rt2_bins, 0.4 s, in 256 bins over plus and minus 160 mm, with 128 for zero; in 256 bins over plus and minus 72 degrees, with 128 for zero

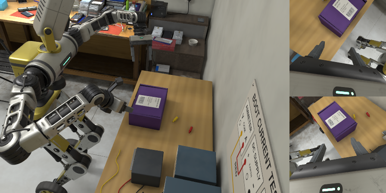R 422 -168 187, 31 63 -71, 90 -44 0, 80. L 430 212 185, 20 -46 -87, -92 -40 0, 80. Base. Camera 620 -899 878, -11 76 -65, 98 19 5

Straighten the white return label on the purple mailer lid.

1 128 128 128 128 128 128 69 128 128 128 128 128 128 69 128 128 128
